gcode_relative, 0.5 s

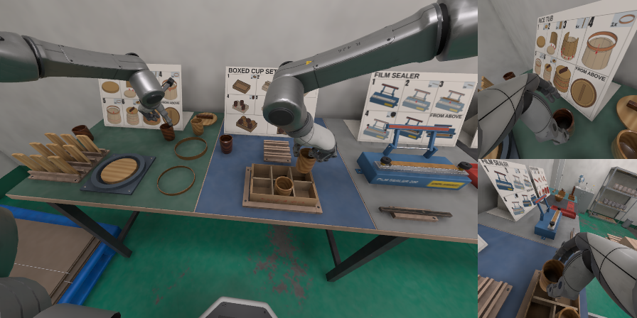R 545 -161 146, 31 -4 -95, -11 -99 0, 48, tips 13 16 134, 26 80 135, 7 80 135, -11 47 60. L 755 412 104, 34 -13 -93, -37 -93 0, 71, tips 11 -7 134, 26 -95 136, 7 -93 136, -11 -43 71. Base. Head 6 43. Camera 137 10 495, 72 8 -69, 11 -99 0

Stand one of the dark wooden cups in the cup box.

T1 G91 G1 X0.6 Y0.7 Z-52.7 A0.0 B0.0 C0.0 S33.6
T2 G91 G1 X0.1 Y-1.0 Z-30.9 A-0.1 B0.0 C0.0 S55.5
T2 M100 (thumb) 0.9 -5.7 0.0
T2 M100 (index) -0.1 5.8 0.0
T2 M100 (middle) -0.1 7.8 0.1
